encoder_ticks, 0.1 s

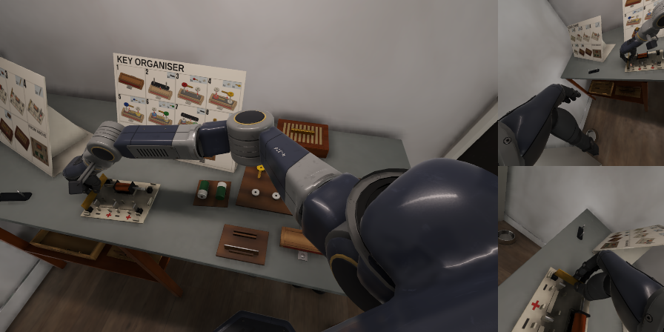R joints 1 77 -87 50 74 -39 4, 639 118 42, 10 9 -99, 67 73 13, 0, tips 15 40 124, 24 52 126, 6 53 126, -10 43 56, -22 42 51. L joints 94 91 -41 107 97 -101 16, 354 393 324, 0 0 -100, -100 0 0, 96, tips 15 12 123, 21 -106 124, 4 -106 125, -13 -107 122, -28 -104 102. Torso joints 510. Base. Head -34 50. Camera 98 -41 567, 54 -36 -76, -56 -83 0
2060,2922,1061,2622,2891,1600,2097,0,15,40,124,24,52,126,6,53,126,-10,43,56,-22,42,51,3114,3089,1585,3268,3152,902,2234,96,15,12,123,21,-106,124,4,-106,125,-13,-107,122,-28,-104,102,510,0,0,2048,1662,2612

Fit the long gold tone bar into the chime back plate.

2058,2916,1061,2617,2889,1605,2093,0,15,50,121,23,48,124,5,48,123,-11,42,56,-21,41,52,3114,3089,1585,3269,3152,902,2234,96,15,12,123,21,-106,124,4,-106,125,-13,-107,122,-28,-104,102,510,0,0,2048,1664,2612
